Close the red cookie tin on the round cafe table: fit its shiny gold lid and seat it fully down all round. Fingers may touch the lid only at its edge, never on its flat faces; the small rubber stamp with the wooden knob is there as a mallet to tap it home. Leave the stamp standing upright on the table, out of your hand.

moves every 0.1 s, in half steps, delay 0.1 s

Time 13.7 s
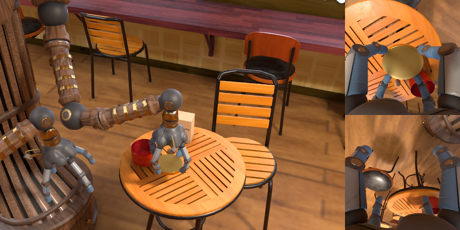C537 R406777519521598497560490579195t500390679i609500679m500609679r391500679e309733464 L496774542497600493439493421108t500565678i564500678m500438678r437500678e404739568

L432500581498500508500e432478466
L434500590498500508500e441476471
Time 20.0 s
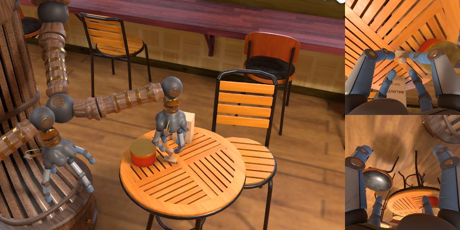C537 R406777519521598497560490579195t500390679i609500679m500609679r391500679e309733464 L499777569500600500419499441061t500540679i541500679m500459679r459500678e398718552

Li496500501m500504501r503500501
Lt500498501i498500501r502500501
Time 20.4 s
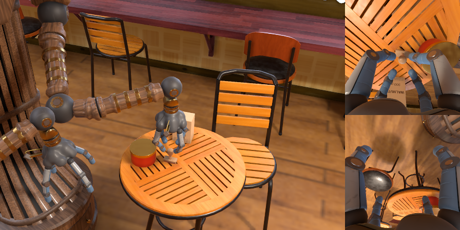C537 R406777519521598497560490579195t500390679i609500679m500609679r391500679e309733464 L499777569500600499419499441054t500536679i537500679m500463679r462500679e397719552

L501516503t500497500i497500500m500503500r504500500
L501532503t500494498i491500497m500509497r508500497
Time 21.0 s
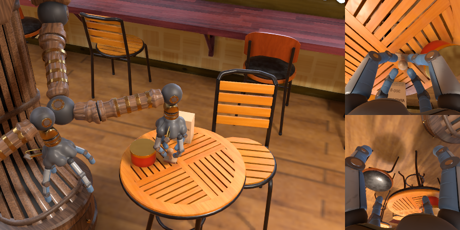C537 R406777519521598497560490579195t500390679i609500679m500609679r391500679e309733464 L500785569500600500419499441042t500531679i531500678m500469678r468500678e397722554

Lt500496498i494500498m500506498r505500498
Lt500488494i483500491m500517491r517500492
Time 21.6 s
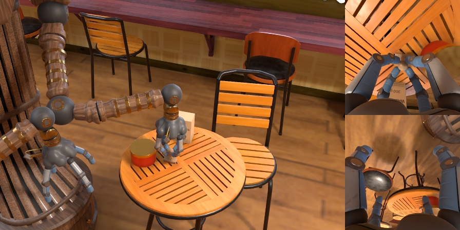C537 R406777519521598497560490579195t500390679i609500679m500609679r391500679e309733464 L500785569500600499419499441025t500522679i522500678m500478678r476500678e397722554

Lt500477482i467500474m500535472r534500473
Lm500533475
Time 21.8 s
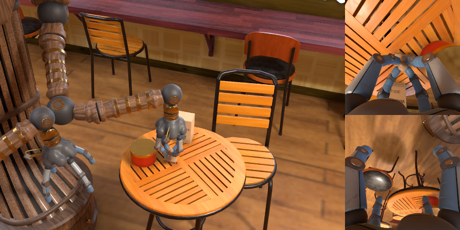C537 R406777519521598497560490579195t500390679i609500679m500609679r391500679e309733464 L500785569500600499419499441022t500522676i520501675m500480675r478500676e397722554

Lt500478485i469499478m499532477r532499477
hold
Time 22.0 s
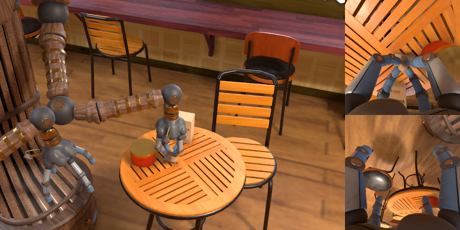C537 R406777519521598497560490579195t500390679i609500679m500609679r391500679e309733464 L500785569500600499419499441021t500521676i520501675m501481675r479500675e397722554

hold
L499484502
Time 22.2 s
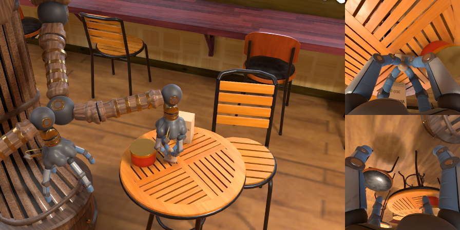C537 R406777519521598497560490579195t500390679i609500679m500609679r391500679e309733464 L500785569500600499419499441021t500521675i520500675m501480675r479500675e397722554

L499468502
L499448502e507474488
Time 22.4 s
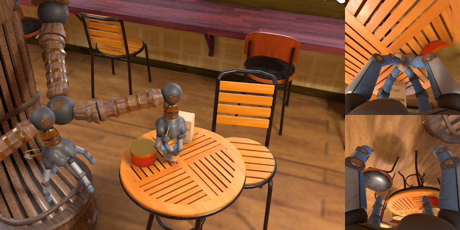C537 R406777519521598497560490579195t500390679i609500679m500609679r391500679e309733464 L500783569500600499419499441021t500521675i520500675m501480675r479500675e397722554

L494432503e504468484
L475426505i470499479r532500477e489478487
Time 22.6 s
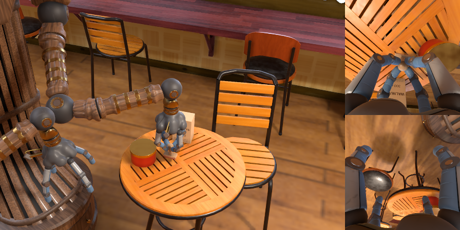C537 R406777519521598497560490579195t500390679i609500679m500609679r391500679e309733464 L499774569500600499419500441021t500521675i520500675m501480675r479500675e397717552

L452436509e469500495
L431458511
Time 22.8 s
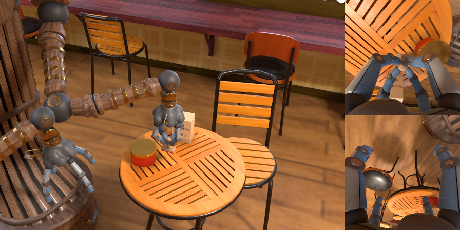C537 R406777519521598497560490579195t500390679i609500679m500609679r391500679e309733464 L496769569500600499419500441021t500521675i520500675m501480675r479500675e396717551

L416482514
L414496513e423490486
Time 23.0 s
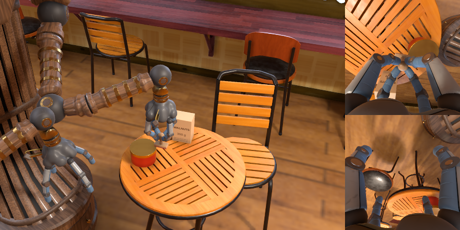C537 R406777519521598497560490579195t500390679i609500679m500609679r391500679e309733464 L487765570501600499419500441021t500521675i520500675m501480675r479500675e390718551

L421500512e425458476
L439500508e441446475
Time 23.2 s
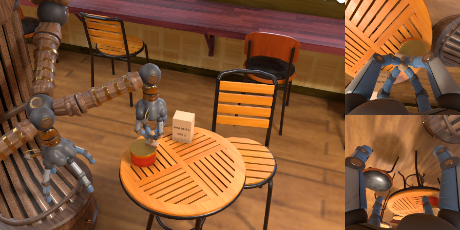C537 R406777519521598497560490579195t500390679i609500679m500609679r391500679e309733464 L478765571501600499419500441021t500521675i520500675m501480675r479500675e381718550

L460502508i471499480m498532476e463450480
L479502505e483470489
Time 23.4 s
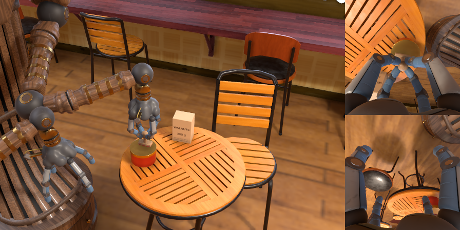C537 R406777519521598497560490579195t500390679i609500679m500609679r391500679e309733464 L471765572500600499419500441021t500521675i520500675m501481675r479500675e372709546

Le497490496
hold
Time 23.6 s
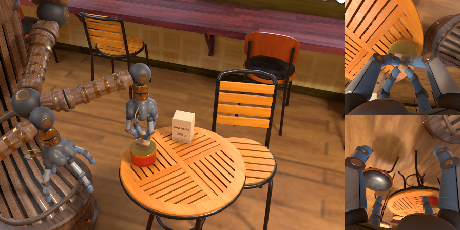C537 R406777519521598497560490579195t500390679i609500679m500609679r391500679e309733464 L470765572500600499419500441021t500521675i520500675m501481675r479500675e371708546

hold
L498514504
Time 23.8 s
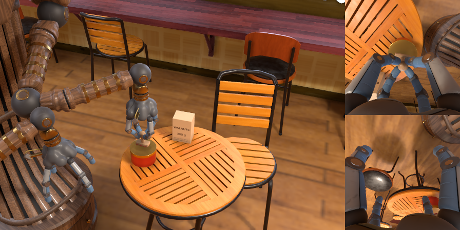C537 R406777519521598497560490579195t500390679i609500679m500609679r391500679e309733464 L471765572500600499419499441021t500521675i520500675m501481675r479500675e371708545

L500532504
L501538503
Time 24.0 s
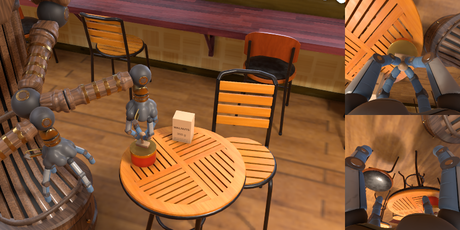C537 R406777519521598497560490579195t500390679i609500679m500609679r391500679e309733464 L470767572500600499419499441021t500521675i520500675m501481675r479500675e371709546

L501534503t500478485i472498481m497532476
L499532502t500479486i468500477m499532477
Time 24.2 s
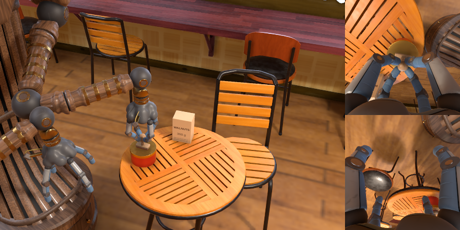C537 R406776519521598497560490579195t500390679i609500679m500609679r391500679e309733464 L471769572500600499419500441021t500521675i520500675m501480675r479500674e371710546

L499532502
hold
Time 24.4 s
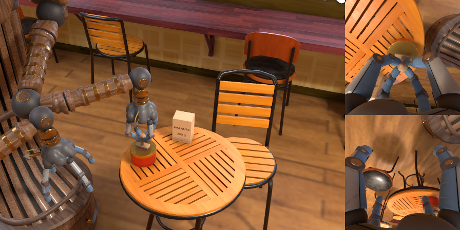C537 R405777519521598497560490579195t500390679i609500679m500609679r391500679e309733464 L470770572500600499419500441021t500521674i519500674m501480674r479500674e371711547

Lt500480487i469500478r531500479
hold
Le496490495
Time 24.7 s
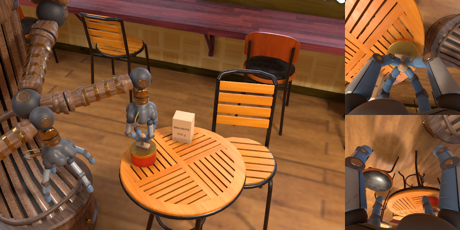C537 R406777519521598497560490579195t500390679i609500679m500609679r391500679e309733464 L471770572500600499419500441021t500521674i519500674m500480674r479500674e371711547

Le498468487
Le498466487
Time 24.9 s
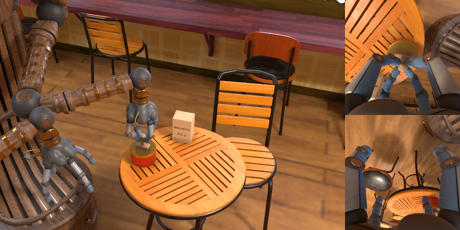C537 R406777519521598497560490579195t500390679i609500679m500609679r391500679e309733464 L471770572500600499420500441021t500521674i519500674m500480674r479500674e371709546

Le499464488
L499530502e499464488
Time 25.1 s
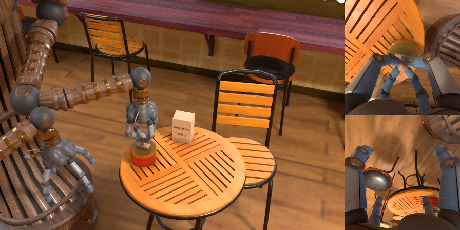C537 R406777519521598497560490579195t500390679i609500679m500609679r391500679e309733464 L471770572500600499419499441021t500521674i519500674m500480674r479500674e371703544

Le501464489
Le503462490
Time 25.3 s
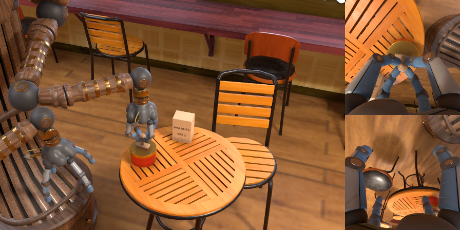C537 R406777519521598497560490579195t500390679i609500679m500609679r391500679e309733464 L471770572500600499420499441021t500521674i519500674m500480674r479500674e372698542

L499522502e502466492
L499504502e498478495
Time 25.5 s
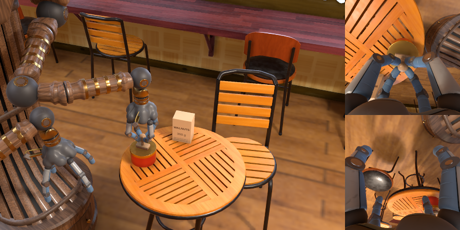C537 R406777519521598497560490579195t500390679i609500679m500609679r391500679e309733464 L471770572500600499419499441021t500521674i519500674m500480674r479500674e373692541

L499490502e495490497
L499484502e492494498
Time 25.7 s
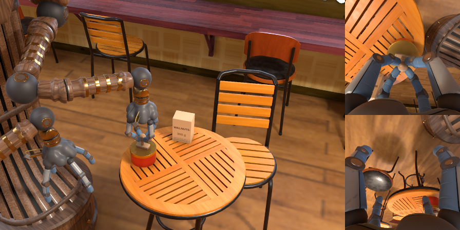C537 R406777519521598497560490579195t500390679i609500679m500609679r391500679e309734464 L471769572500600499420499441021t500521674i519500674m500480674r479500674e373689540

L505474503e504486497
L522468501e522482496
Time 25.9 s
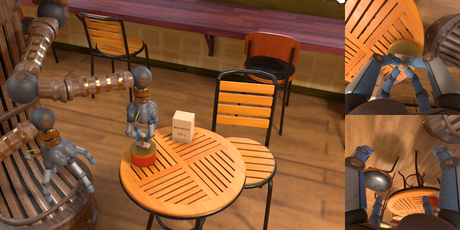C537 R406777519521598497560490579195t500390679i609500679m500609679r391500679e309734464 L471768572500600499419499441021t500521674i519500674m500480674r479500674e373688540

L550470495e551486498
L579484492500500500500e580478499
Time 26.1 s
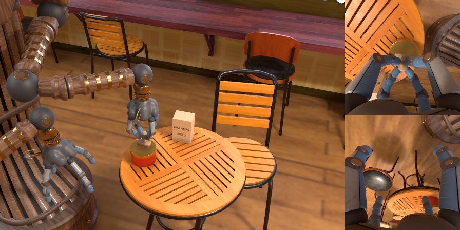C537 R406777519521598497560490579195t500390679i609500679m500609679r391500679e309733464 L473764572500600499419500441021t500521674i519500674m500480674r479500674e375686539

L593502491e591480503
L592522493e587502510
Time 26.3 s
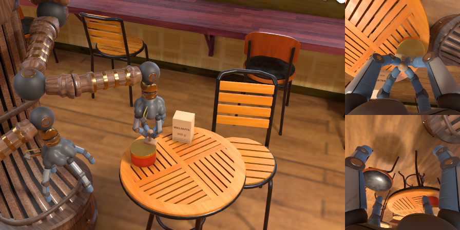C537 R406777519521598497560490579195t500390679i609500679m500609679r391500679e309733464 L481762571500600500419500441021t500521674i519500674m500480674r479500674e383683539

L576546493e569528514
L550572495e551542516
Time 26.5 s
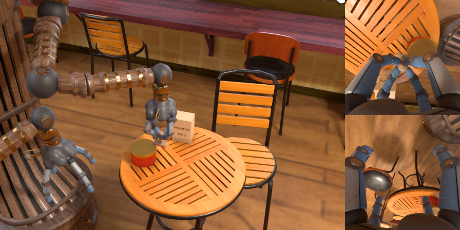C537 R406777519521598497560490579195t500390679i609500679m500609679r391500679e309733464 L492765570499600500420499441021t500521674i519500674m500480674r479500674e393683540

L528582499e526558516
L511572501e508564515
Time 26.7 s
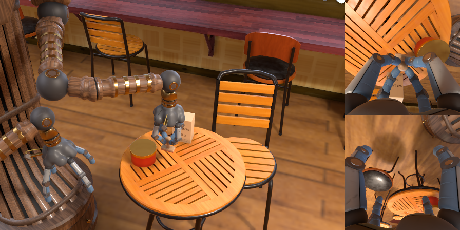C537 R406777519521598497560490579195t500390679i609500679m500609679r391500679e309734464 L498772569499600500420499441021t500521674i519500674m500480674r479500674e399687542

L501556503e499546511
L498536504e499526506
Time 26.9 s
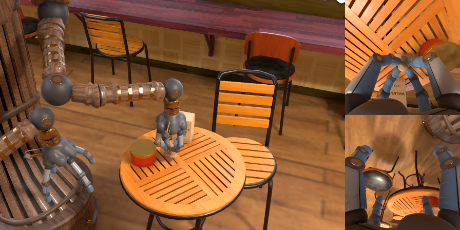C537 R406777519521598497560490579195t500390679i609500679m500609679r391500679e309733464 L500781569499600500419499441021t500521674i519500674m500480674r479500674e400694544

L499518502e503512504
hold
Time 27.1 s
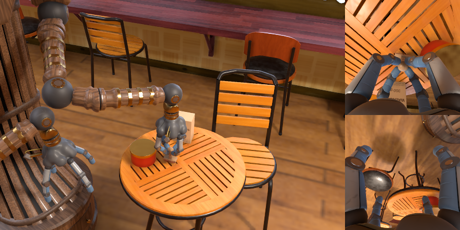C537 R406777519521598497560490579195t500390679i609500679m500609679r391500679e309733464 L500785569500600500420500441021t500521674i519500674m500480674r479500674e400697544

L499502502
hold
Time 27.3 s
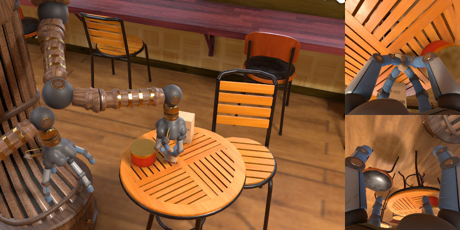C537 R406777519521598497560490579195t500390679i609500679m500609679r391500679e309733464 L500786569500600500419500441021t500521674i519500674m500480674r479500674e400697545

hold
Lt500488493i482500489m500519489r519500489
Lt500499499i498500499m500502499r502500499
Lt500501500i501500500m500499500r499500500
Lt500501500i501500500m500499500r499500500
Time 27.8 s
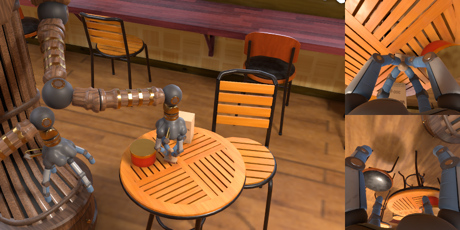C537 R406777519521598497560490579195t500390679i609500679m500609679r391500679e309733464 L500786569500600500419500441024t500522675i521500675m501479675r478500675e400697545

Lt500502500i501500500m500499500r499500500
Lr499500500
Li501500500
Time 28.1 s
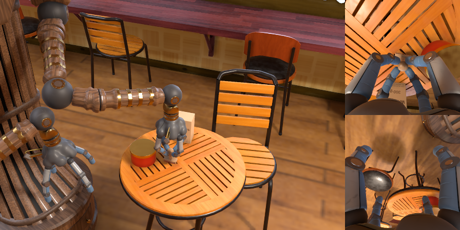C537 R406777519521598497560490579195t500390679i609500679m500609679r391500679e309733464 L500786569500600500419500441027t500524675i522500675m501478675r476500675e400697545

Lm500499499
L499492502t500504500i506500500m500494500r495500500
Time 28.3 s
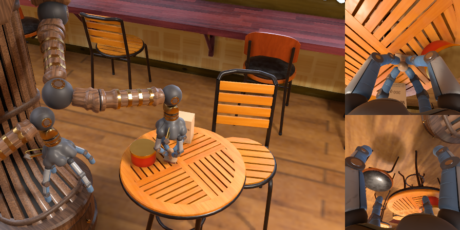C537 R406777519521598497560490579195t500390679i609500679m500609679r391500679e309733464 L500786569500600500419500441028t500525675i523500675m501478675r476500675e400697545

L499478502t500514502i516500502m499482502r484500502
L499456502t500517503i519500503m499480503r482500503
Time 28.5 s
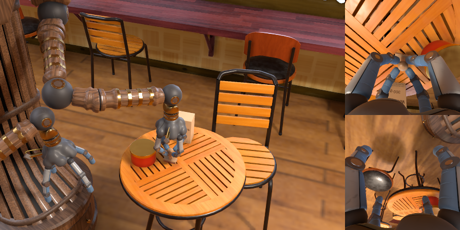C537 R406777519521598497560490579195t500390679i609500679m500609679r391500679e309733464 L500785569500600500419500441033t500527675i525500675m501475675r474500675e400697544

L499434502t500514503i516500503m500484503r485500503
L501418503t500508502m500492502r492500502e503474495
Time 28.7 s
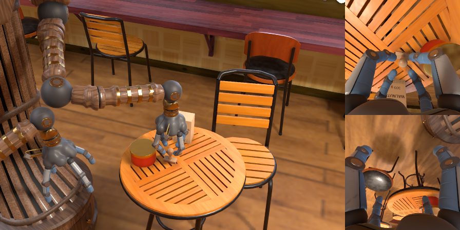C537 R406777519521598497560490579195t500390679i609500679m500609679r391500679e309733464 L500779569500600499419500441058t500539677i538500677m500461677r461500677e399695544

L501412503i505500501m500496501
L499422502m500498501r498500501
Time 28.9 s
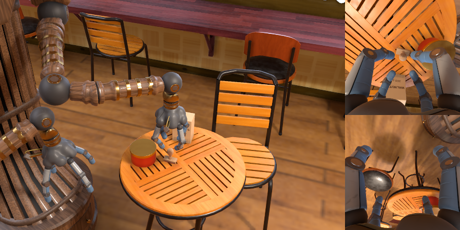C537 R406777519521598497560490579195t500390679i609500679m500609679r391500679e309733464 L500769569500600499419500441067t500543678i543500678m500457678r457500678e399692543

L499442502
L501466503
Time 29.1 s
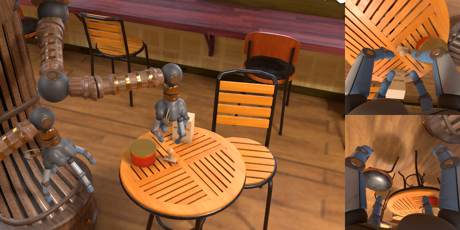C537 R406777519521598497560490579195t500390679i609500679m500609679r391500679e309733464 L500761569500600499419500441069t500544679i544500678m500456679r456500679e399688542

L500486504
hold
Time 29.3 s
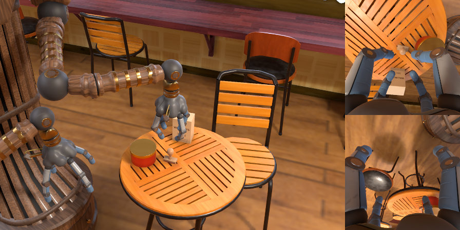C537 R406777519521598497560490579195t500390679i609500679m500609679r391500679e309733464 L500758569500600499419500441070t500544679i544500678m500455679r455500679e399686542

hold
hold
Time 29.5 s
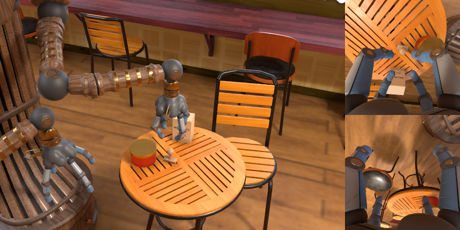C537 R406777519521598497560490579195t500390679i609500679m500609679r391500679e309733464 L500758569500600499419500441070t500544679i544500678m500455679r455500679e399686542

hold
hold
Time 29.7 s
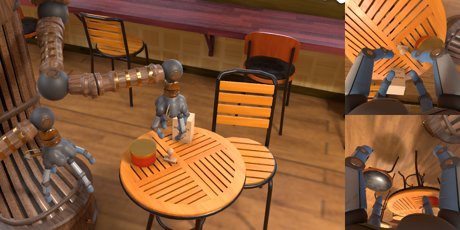C537 R406777519521598497560490579195t500390679i609500679m500609679r391500679e309733464 L500759569500600500419500441070t500544679i544500678m500455679r455500679e399686542

hold
L499498502
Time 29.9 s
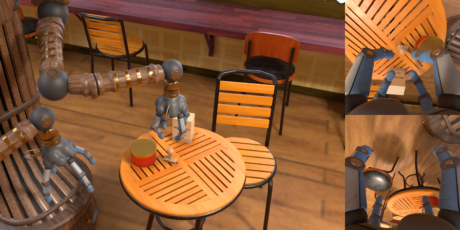C537 R406777519521598497560490579195t500390679i609500679m500609679r391500679e309733464 L500759569500600500419500441070t500544679i544500678m500455679r455500679e399686542

hold
hold
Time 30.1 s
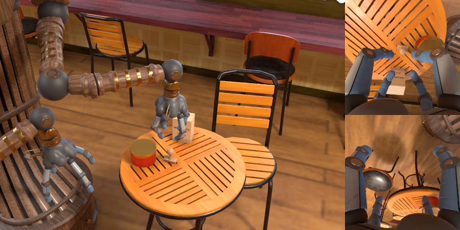C537 R406777519521598497560490579195t500390679i609500679m500609679r391500679e309733464 L500759569500600500419500441070t500544679i544500678m500455679r455500679e399686542

done
